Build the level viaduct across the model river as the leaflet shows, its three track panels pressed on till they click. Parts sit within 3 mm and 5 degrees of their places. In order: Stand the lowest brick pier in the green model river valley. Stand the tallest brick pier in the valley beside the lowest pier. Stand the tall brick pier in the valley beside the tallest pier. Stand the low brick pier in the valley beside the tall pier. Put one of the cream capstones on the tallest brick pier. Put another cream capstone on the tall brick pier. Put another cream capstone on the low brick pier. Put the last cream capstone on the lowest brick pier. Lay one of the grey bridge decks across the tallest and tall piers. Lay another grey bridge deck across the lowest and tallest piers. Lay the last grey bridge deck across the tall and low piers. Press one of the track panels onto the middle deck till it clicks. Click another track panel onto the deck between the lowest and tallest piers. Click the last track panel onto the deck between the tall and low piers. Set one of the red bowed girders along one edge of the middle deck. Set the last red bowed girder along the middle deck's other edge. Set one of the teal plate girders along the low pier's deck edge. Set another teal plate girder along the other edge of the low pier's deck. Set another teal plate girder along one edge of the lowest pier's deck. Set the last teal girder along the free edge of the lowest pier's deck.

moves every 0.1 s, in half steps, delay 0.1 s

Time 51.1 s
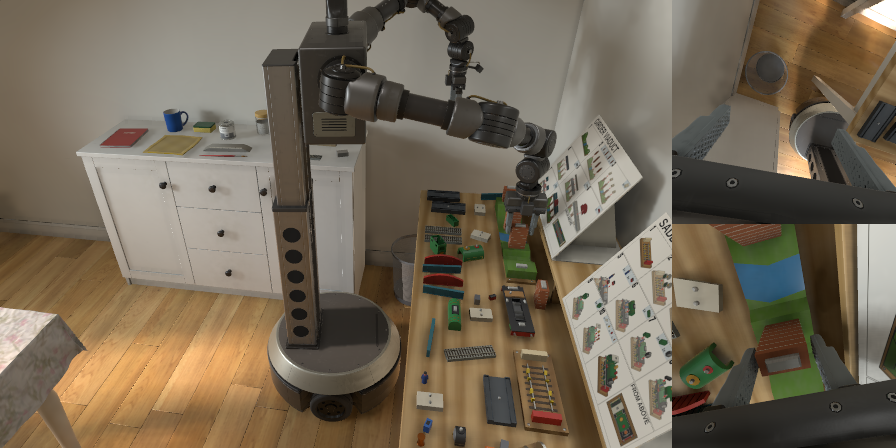C533 R636708556500600500598500481056e593608525 L617665718500600500493500400110e573561744

R499464496
R498444480500508500500
R496436462500520502500
R498448443500542500500
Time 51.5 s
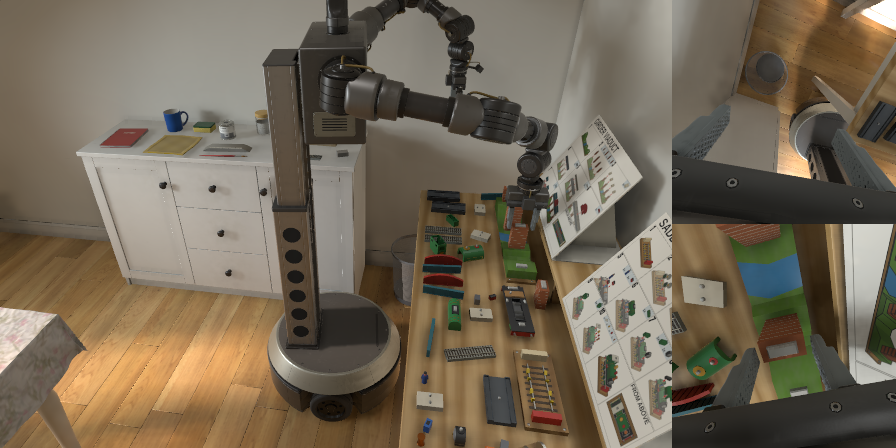C533 R636700553500600500597500476056e592602519 L617665718500600500493500400110e573561744

R498472431500560500500
R497484419500570500500
R496486411500572502500
R495486409500572500500e474496446
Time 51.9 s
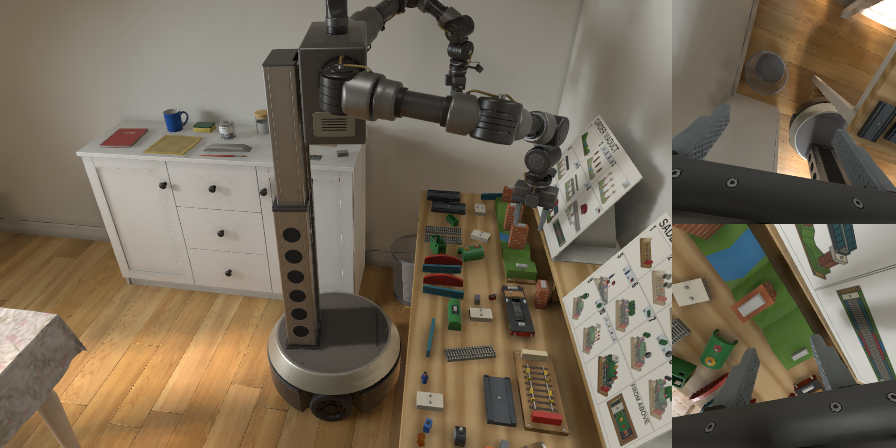C533 R635693538500600500578500437056e587600507 L617665718500600500493500400110e573561744

R495488409500572500500e478482453
R496488413500572500500
R497490417500570500500
R497494415500570500500
